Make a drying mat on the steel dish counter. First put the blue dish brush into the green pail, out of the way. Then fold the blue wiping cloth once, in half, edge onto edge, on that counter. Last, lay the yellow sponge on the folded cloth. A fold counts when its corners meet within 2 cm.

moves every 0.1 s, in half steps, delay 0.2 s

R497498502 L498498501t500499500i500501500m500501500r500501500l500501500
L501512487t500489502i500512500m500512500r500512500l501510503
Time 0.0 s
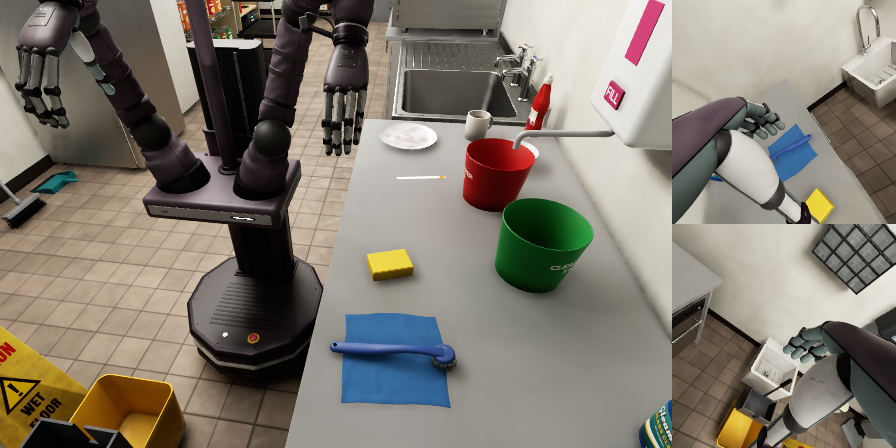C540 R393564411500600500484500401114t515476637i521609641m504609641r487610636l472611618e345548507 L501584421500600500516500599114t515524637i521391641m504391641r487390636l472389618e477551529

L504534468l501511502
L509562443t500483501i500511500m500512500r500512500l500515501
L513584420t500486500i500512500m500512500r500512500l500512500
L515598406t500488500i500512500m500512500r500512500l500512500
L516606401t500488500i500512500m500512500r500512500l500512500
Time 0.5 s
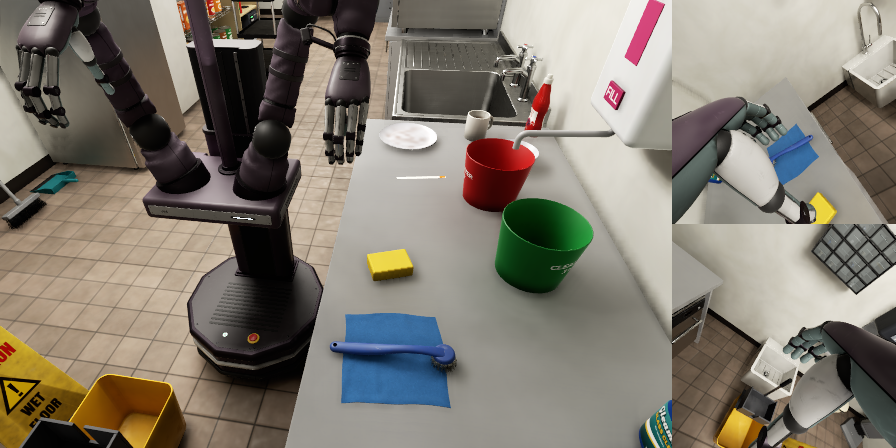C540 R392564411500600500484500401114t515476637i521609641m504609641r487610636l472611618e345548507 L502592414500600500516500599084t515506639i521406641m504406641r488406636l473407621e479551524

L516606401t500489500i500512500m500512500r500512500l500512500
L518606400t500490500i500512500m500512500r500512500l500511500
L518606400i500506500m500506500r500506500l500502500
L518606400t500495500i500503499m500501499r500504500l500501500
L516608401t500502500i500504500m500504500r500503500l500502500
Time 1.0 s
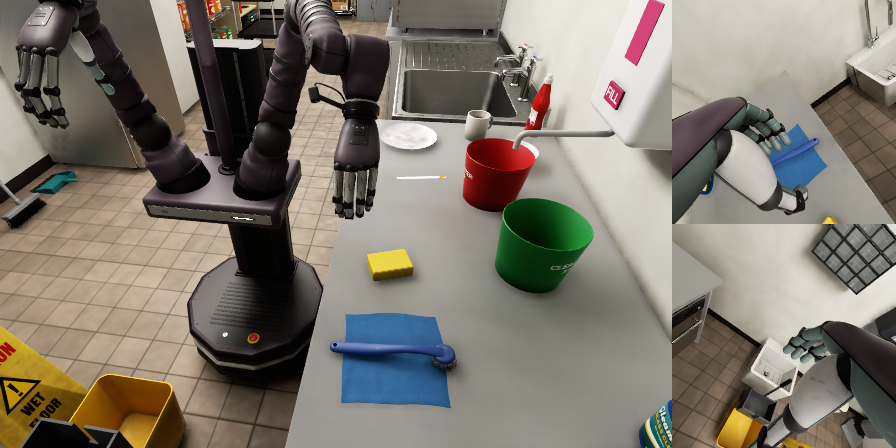C540 R392564411500600500484500401114t515476637i521609641m504609641r487610636l472611618e345548507 L506612394500600501516499599050t515490639i521425641m504425641r488424636l473423621e482551504

L516606401t500502500m500504500
L516606401t500499500r500502500
L518606400t500499500m499500500
L518608404t501487499i500507498m500504499
L515614409t500501500i500501500m500501500
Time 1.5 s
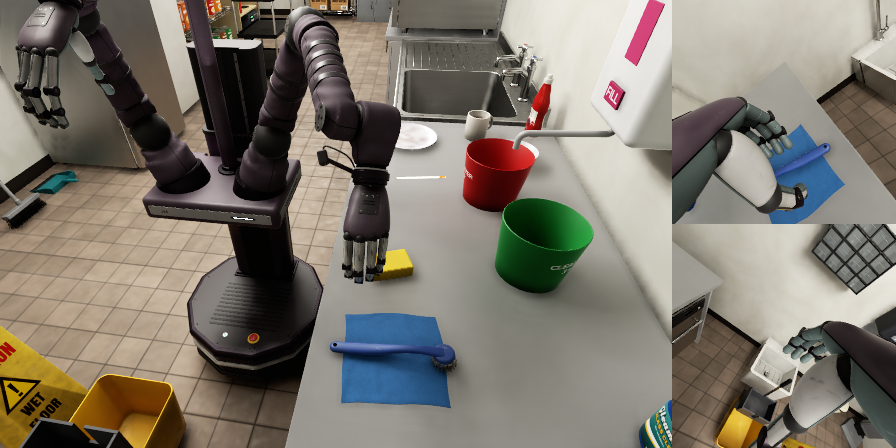C540 R392564411500600500484500401114t515476637i521609641m504609641r487610636l472611618e345548507 L510634374500600501516499599045t515489640i521429641m504428640r488428636l473425621e484557482

L511618429t500491499i500504499m500503499
L506618449t499505501i500496501m500498501
L503606473t500503500
L502586489
L499558498t500502500
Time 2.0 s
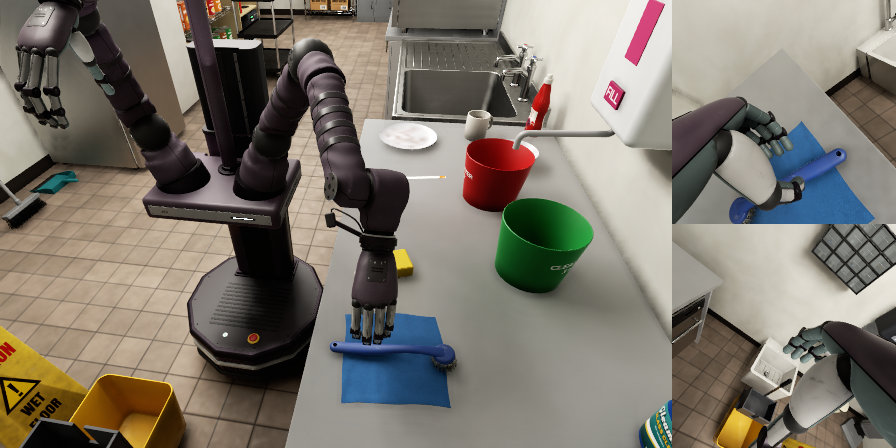C540 R392564411500600500484500401114t515476637i521609641m504609641r487610636l472611618e345548507 L512656360500600501516499599041t515486640i521430640m504429641r488428636l473425621e487568464

L498532501
hold
hold
hold
hold
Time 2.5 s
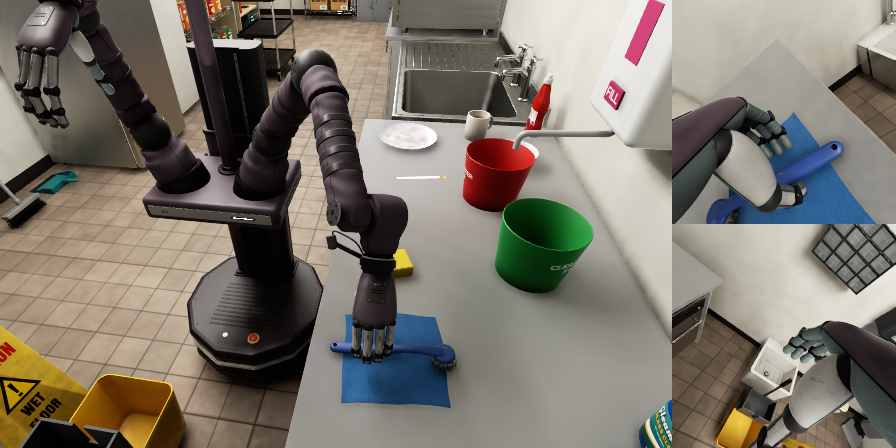C540 R392564411500600500484500401114t515476637i521609641m504609641r487610636l472611618e345548507 L512664359500600500516500599044t515488640i521429641m504429641r488428636l473425621e488570461

hold
hold
L498494504
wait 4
L497500502
L496504501
L493508497
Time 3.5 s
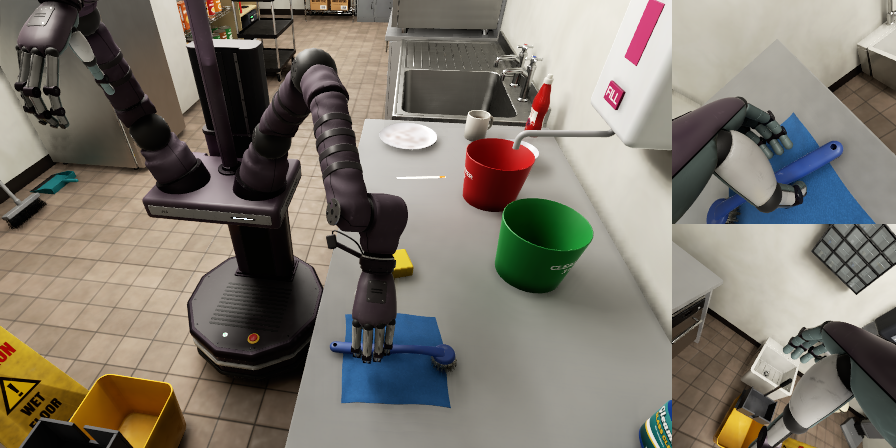C540 R392564411500600500484500401114t515476637i521609641m504609641r487610636l472611618e345548507 L512664360500600500516500599044t515488640i521429641m504429641r488428636l473425621e488570462

L495510496499498498500
L495510496
L496512498
L496512501
L498514501
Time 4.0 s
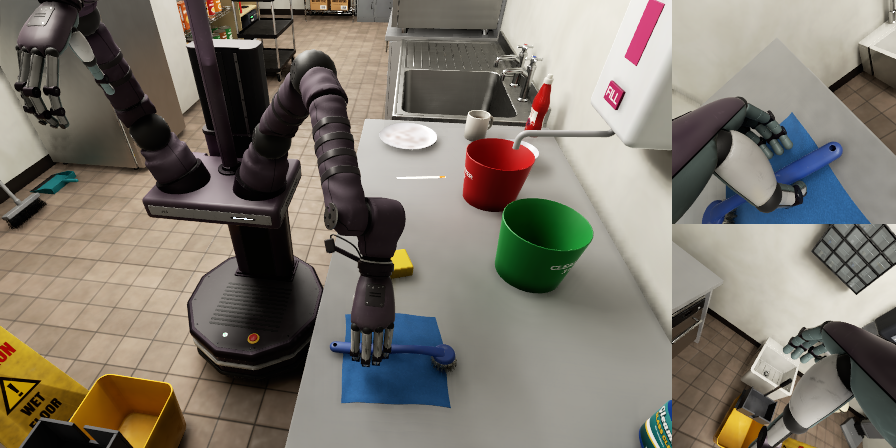C540 R392564411500600500484500401114t515476637i521609641m504609641r487610636l472611618e345548507 L511666359500600500515500599044t515488640i521429641m504429641r488428636l473425621e488571460

L498512501
L500512503
L497512502
L498514504
L498514501
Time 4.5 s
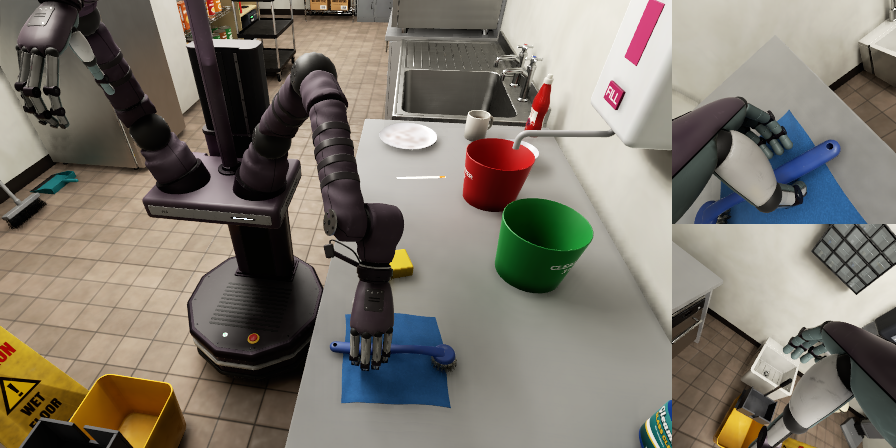C540 R392564411500600500484500401114t515476637i521609641m504609641r487610636l472611618e345548507 L511669359501600500515500599044t515488640i521429641m504429641r488428636l473425621e488572460

L500514503
L498512501
L500512503
L498512501
L500498503i500499500
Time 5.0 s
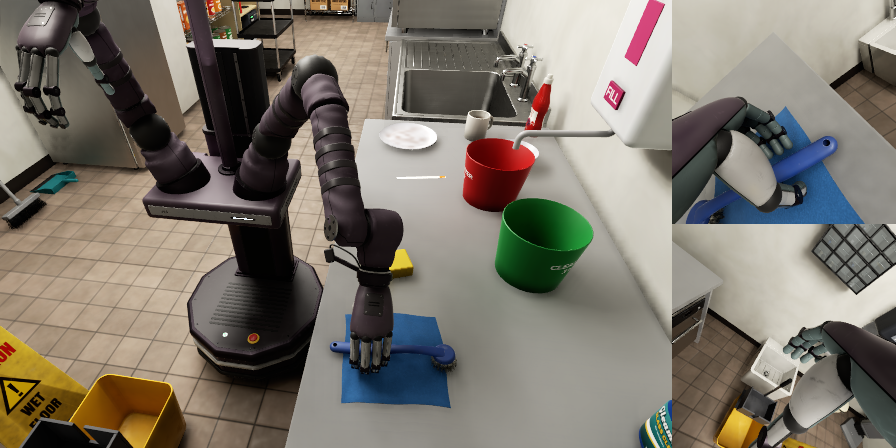C540 R392564411500600500484500401114t515476637i521609641m504609641r487610636l472611618e345548507 L511672358501600500515500599044t515488640i521429640m504429641r488428636l473425621e489573459

hold
Lt500499500
Lm500499500
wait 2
L497496502
L497494502
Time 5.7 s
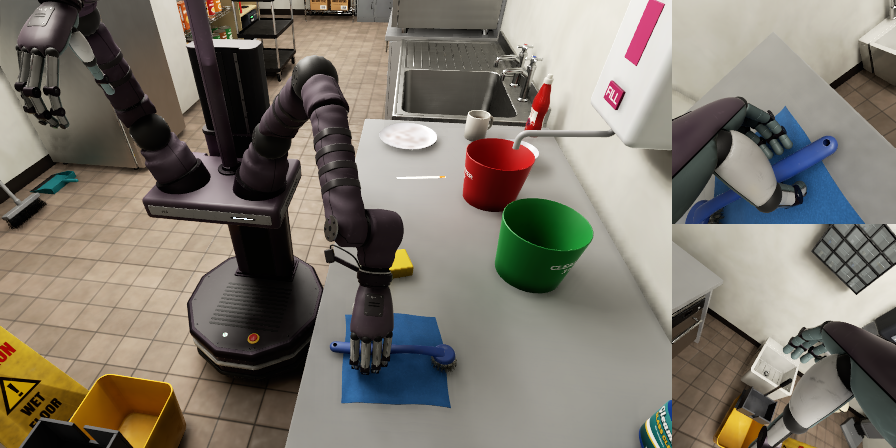C540 R392564411500600500484500401114t515476637i521609641m504609641r487610636l472611618e345548507 L511672359500600500515500599044t515488640i521429640m504428641r488428636l473425621e489573459

hold
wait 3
Lt500488500i500512500m500512500r500512500l500512500
hold
Lt500489500i500512500m500513500r500512500l500512500
Lt500498499i500502499m500501499r500506500
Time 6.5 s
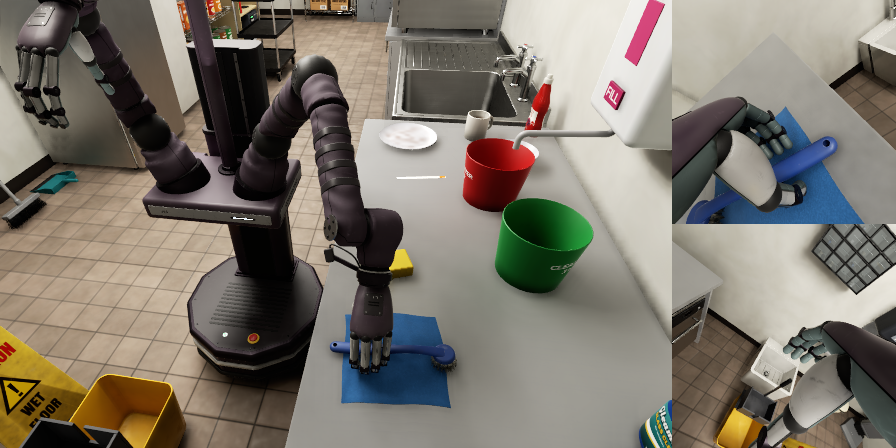C540 R392564411500600500484500401114t515476637i521609641m504609641r487610636l472611618e345548507 L511671359500600500515500599032t515482640i521435641m504434641r487434636l473432621e489572459

Lt501487496i499507497m500503498r500504500l500504500
Lt502472491i499513494m500506496r500504498
Lt503465487i499518493m500509496r501505498
Lt503467488r501506498
Lt502467488i499520492m501510496r501505498l500502500
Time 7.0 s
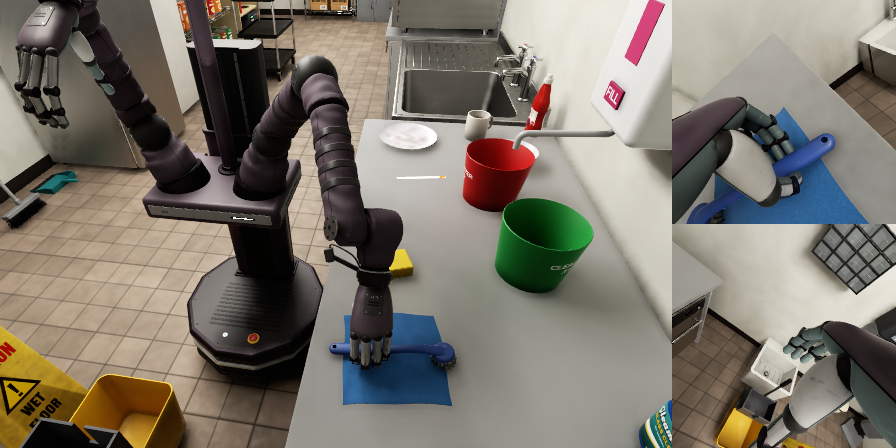C540 R392564411500600500484500401114t515476637i521609641m504609641r487610636l472611618e345548507 L511671359500600500515500599019t516475639i521440640m504440640r487442636l473441621e489572459

L500496503
hold
hold
L500470503
L503442505498498501500
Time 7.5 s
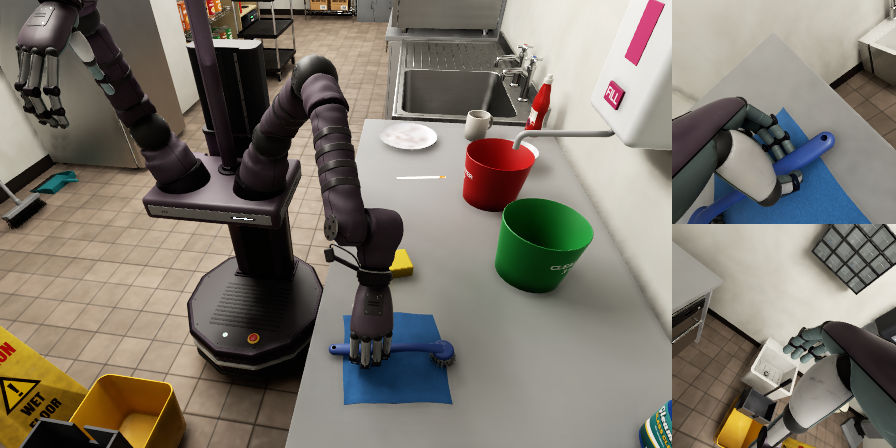C540 R392564411500600500484500401114t515476637i521609641m504609641r487610636l472611618e345548507 L511671359500600500515500599019t517474639i522440640m504441640r488443636l473443621e489572459

L520410511494492509500t501468488
L539388521490486517500
L559376529484480523500i498519493m500509497
L571372536482476527500
L576370539481474528500t500469489
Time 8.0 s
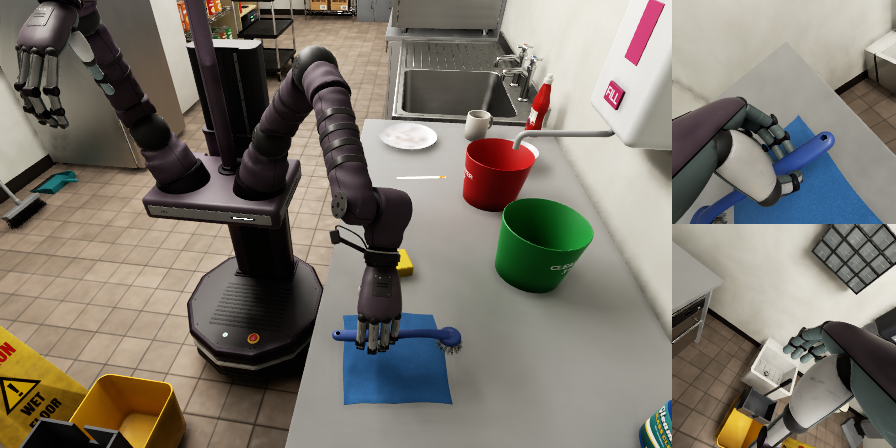C540 R392564411500600500484500401114t515476637i521609641m504609641r487610636l472611618e345548507 L516656361494600495509505599019t517474639i522440640m504441640r488443636l473443621e490568466

L579370540481474528500
L580372542481474528500t500471490i498518493
L583374542481474528500t500472490i498517493m500508496
L585376545481476528500t500473491
L588378546481476528500i498516493r500504499
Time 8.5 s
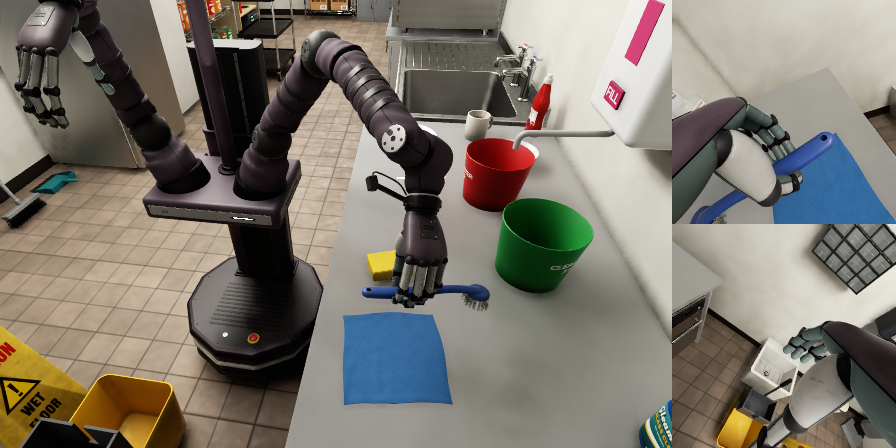C540 R392564411500600500484500401114t515476637i521609641m504609641r487610636l472611618e345548507 L531632367477595480489518598019t516475639i522441640m504441640r488443636l473443621e494564477

L593386552482476527500
L599396558482474527500
L609412565481474528500
L615430571481474528500t500471490i499517493r501505498
L623448578481474528500
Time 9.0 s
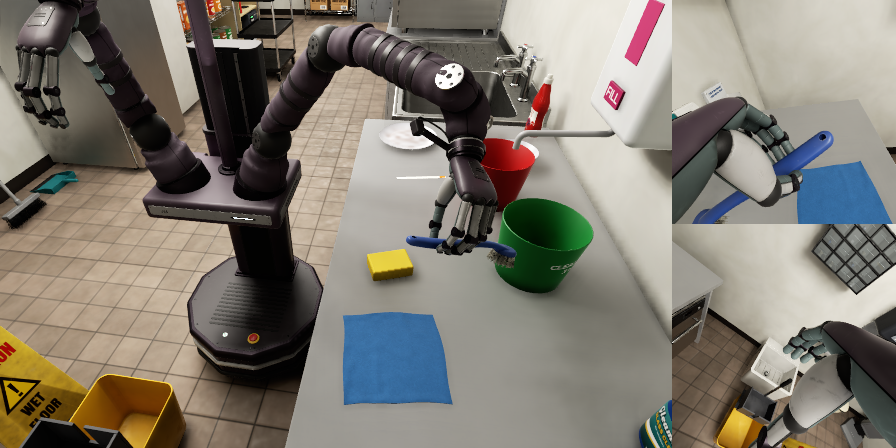C540 R392564411500600500484500401114t515476637i521609641m504609641r487610636l472611618e345548507 L549610376465586464469525592019t516475639i521440640m504441640r487443636l473443621e497564482

L623462582481474528500
L626470585482476527500
L624476587482476527500
L620478584484478526500
L611482579484480523500
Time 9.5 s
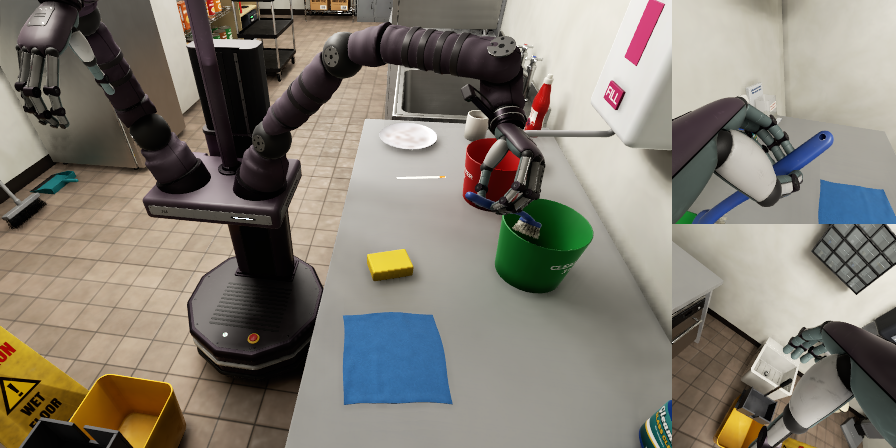C540 R392564411500600500484500401114t515476637i521609641m504609641r487610636l472611618e345548507 L572602390457573447449528581019t516475639i521440640m504441640r488443636l473443621e506570485

L590486566487484519500t499471490m501508496
L567488551490486514500
L540492533
hold
hold
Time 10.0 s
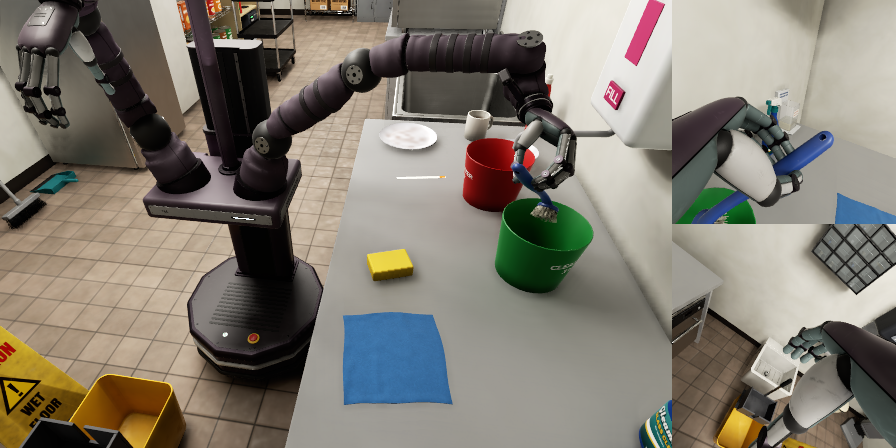C540 R392564411500600500484500401114t515476637i521609641m504609641r487610636l472611618e345548507 L590599401455563437437527573019t516475639i521441640m504441640r488443636l473443621e516578487

hold
hold
L506520501495494506500
L514546500489488512500t498470490i499518493
L524576500485480520500
L530594501481476525500
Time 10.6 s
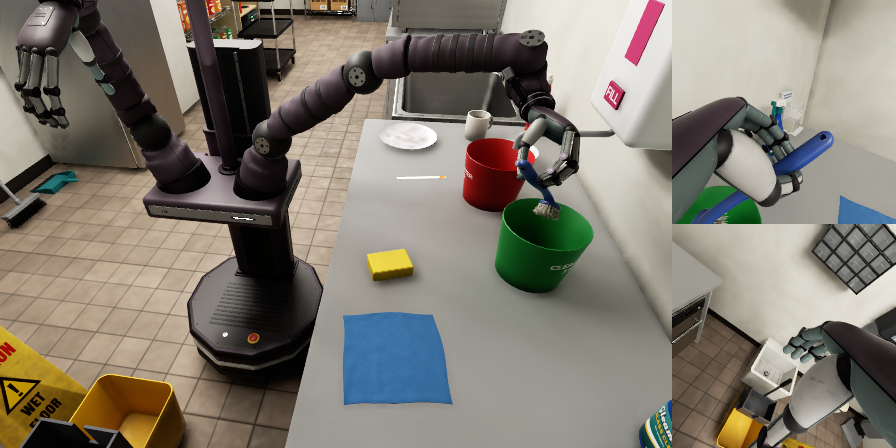C540 R392564411500600500484500401114t515476637i521609641m504609641r487610636l472611618e345548507 L591600402455561435435527571019t516475639i521441640m504441640r488443636l473443621e516579487

L534606503481474528500
L533610506481474528500
L528604505486478522500
L519592506490484517500
L506502501500500500500t499470490i499516494
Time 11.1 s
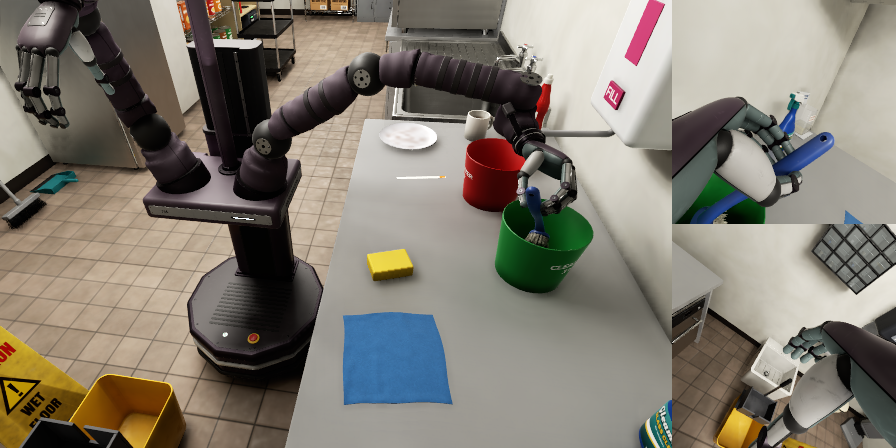C540 R392564411500600500484500401114t515476637i521609641m504609641r487610636l472611618e345547507 L597615400457545421421524557019t515475639i521441640m504441640r488443636l473443621e520581490

hold
L510496503
L507498503
L508502504
L505504504
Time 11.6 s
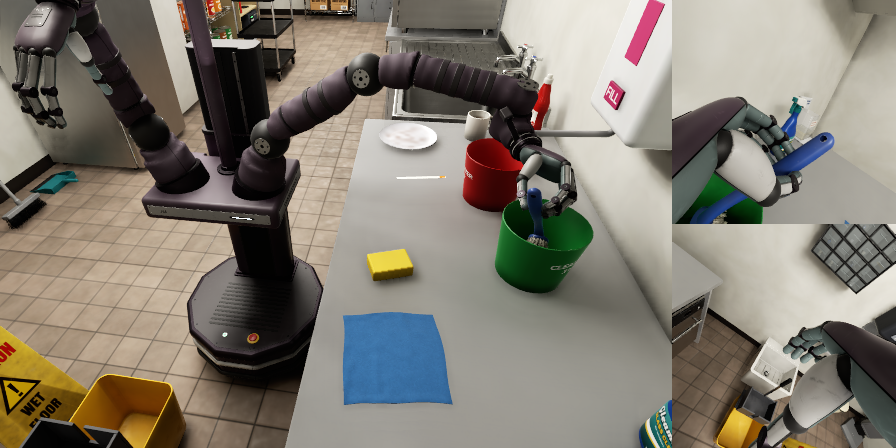C540 R392564411500600500484500401114t515476637i521609641m504609641r487610636l472611618e345548507 L597614400458544421421525556019t515475639i521441640m504441640r488443636l473443621e519581490

Rm500497500 L503504505
Ri498500500m500478496r500485501l500496502
Ri496500500m501440476r500454491l499466508
Ri495500500m502436455r503428459l501430491
Ri496500500m502453450r504441442l505426456
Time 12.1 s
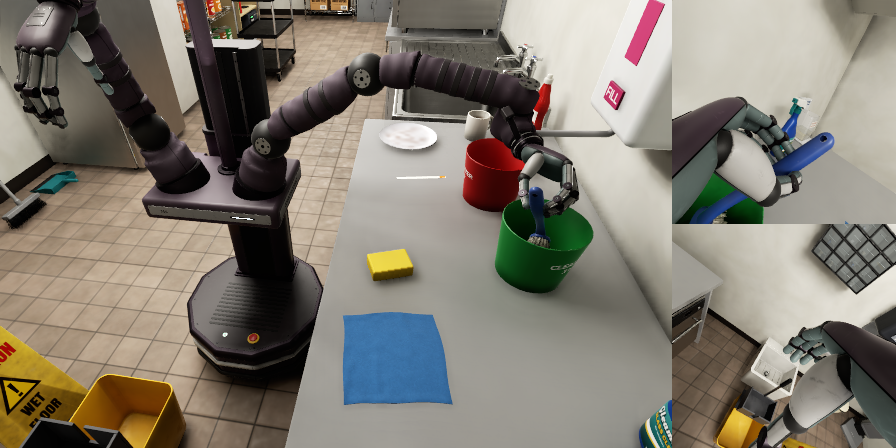C540 R392564411500600500484500401105t515476637i519609641m504581635r487590636l472601623e346548507 L597614400458544421421525556019t515475639i521441640m504441640r488443636l473443621e519581490

R502498503m502483468r504471452l507457441
Rm501496488r501494478l504490458
Rm500499493r500499492l501503483
Rt500502501i500497500m500500494r500501493l501503494 Lt499473492i499515495m500508497
Rt500511502i500488500 Lt499488497i500507498m500503499r500502499
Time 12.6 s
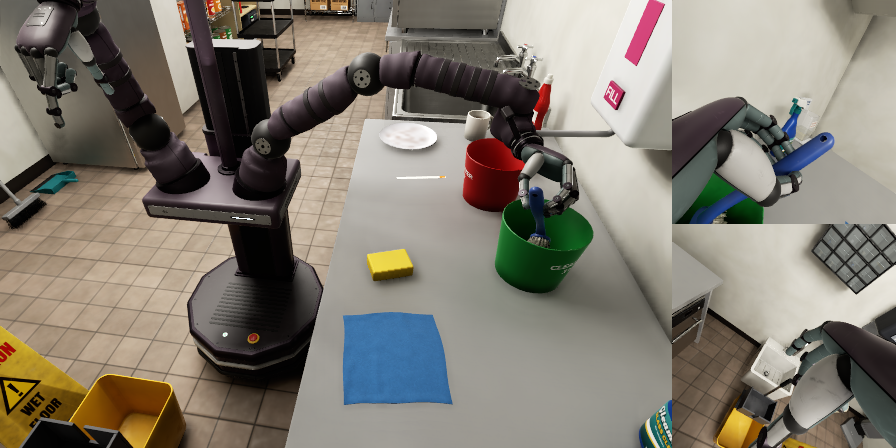C540 R392564411500600500484500401082t515475637i515609641m507535584r491531576l477530566e346548507 L597614400458544421421525556019t515475639i521441640m504441640r488443636l473443621e519581490

Ri500488500 Lt500501500i500499500m500499500r500499500
Rt500512501i500488500l500500499 Lt500502500i500497500m500497500r500497500l500497500
Rt500514500i500488500 Lt500504500i500495500m500495500r500495500l500495500
Rt500513500i500488500 Lt500508500i500492500m500492500r500490500l500491500
Rt500512500i500488500 Li500493500m500495500l500491500
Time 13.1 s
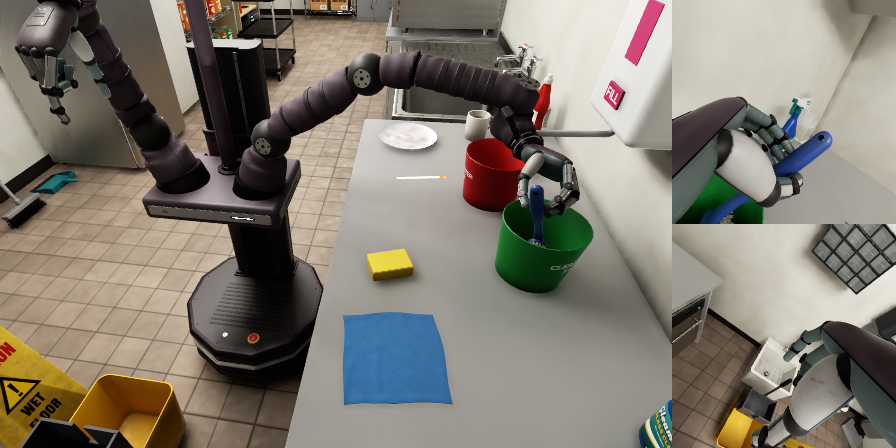C540 R392564411500600500484500401057t515492640i515593641m507535580r491532570l478532563e346548507 L597614400458544421421525556025t515478639i521437641m504438640r488440636l473440621e519581490

Rt500512500i500488500 Lt500504500i500497500m500497500l500492500
Rt500511500i500488500 Ll500495500
Rt500509500i500488500 Lt500499500
Ri500495500 Li500501500
Rt500504500i500495500
